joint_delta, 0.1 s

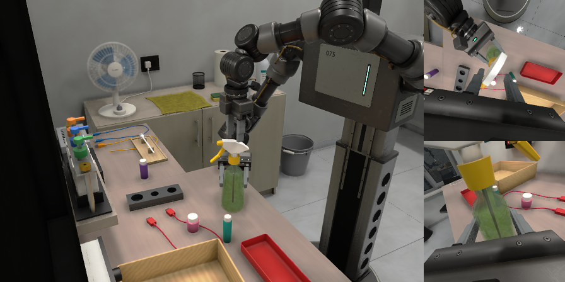R joints 10 27 -26 115 -31 -25 -142, 526 -91 97, 66 69 -31, 72 -69 0, 66. L joints 123 -20 -125 71 -53 44 -3, 523 -94 269, 0 0 -100, 15 99 0, 44. Torso joints 803. Base. Camera 1196 639 752, -56 -70 -45, -78 62 0

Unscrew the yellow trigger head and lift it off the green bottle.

R502500500501498498503498 L480499502498494481317500 T498 B500500500
